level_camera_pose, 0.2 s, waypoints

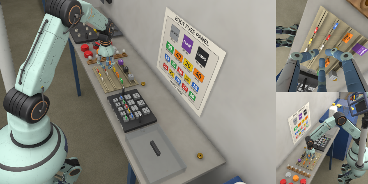R -132 792 1048, 1 100 0, 90 -1 43, 20, tips 0 -18 147, 15 9 146, -16 9 147. Base. Camera 1753, 5 69 72, 100 -7 0
R467698512501600500590499543020t500500500i500500500m500500500 B500500500

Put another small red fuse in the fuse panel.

R464701520501600500590499543020i499499500
